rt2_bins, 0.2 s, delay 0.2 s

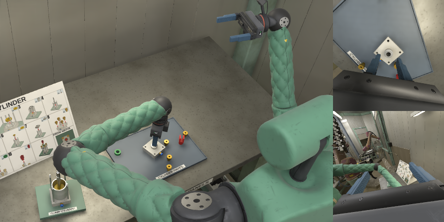R 732 -162 680, 7 99 -7, 100 -8 -6, 110. L 766 32 88, 0 1 -100, 85 -53 -1, 44. Base. Camera -383 644 1656, 60 -33 -73, -37 -92 12

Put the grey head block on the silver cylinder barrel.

0 128 128 128 128 128 128 0 128 128 128 128 128 128 152 128 128 128
